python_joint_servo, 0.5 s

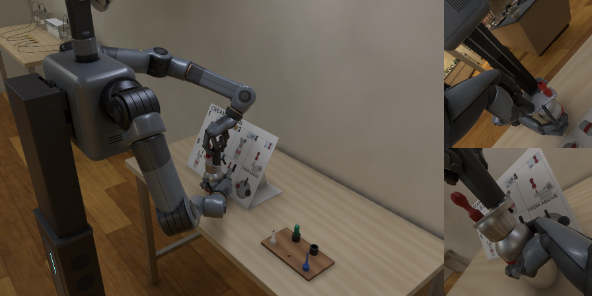R joints -1 33 -53 89 24 14 77, 450 -20 91, 9 95 -29, 100 -9 0, 65, tips 16 6 123, 27 86 124, 6 89 124, -17 91 121. L joints 81 13 -89 52 -64 100 37, 444 -63 254, -1 -2 -100, 96 -26 -1, 23, tips 17 -28 123, 25 -68 124, 6 -68 124, -13 -41 57. Torso joints 812. Base. Camera -368 -1128 1010, 54 69 -49, 78 -62 -1
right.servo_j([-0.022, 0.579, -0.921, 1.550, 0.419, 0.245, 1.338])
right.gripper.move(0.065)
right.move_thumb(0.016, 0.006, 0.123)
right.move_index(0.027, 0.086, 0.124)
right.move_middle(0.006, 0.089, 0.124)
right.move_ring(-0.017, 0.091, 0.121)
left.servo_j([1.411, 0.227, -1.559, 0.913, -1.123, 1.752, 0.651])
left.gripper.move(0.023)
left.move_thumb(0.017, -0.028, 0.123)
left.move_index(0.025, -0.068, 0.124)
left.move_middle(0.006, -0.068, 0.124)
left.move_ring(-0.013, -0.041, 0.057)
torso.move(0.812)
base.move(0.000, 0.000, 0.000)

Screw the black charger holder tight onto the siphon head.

right.servo_j([-0.016, 0.583, -0.926, 1.549, 0.421, 0.244, 1.345])
right.gripper.move(0.050)
right.move_thumb(0.019, 0.023, 0.122)
right.move_index(0.026, 0.077, 0.125)
right.move_middle(0.007, 0.085, 0.124)
right.move_ring(-0.017, 0.087, 0.122)
left.servo_j([1.592, 0.128, -1.700, 1.059, -1.432, 1.820, -0.110])
left.gripper.move(0.008)
left.move_thumb(0.018, -0.044, 0.118)
left.move_index(0.025, -0.060, 0.122)
left.move_middle(0.006, -0.061, 0.122)
left.move_ring(-0.013, -0.043, 0.056)
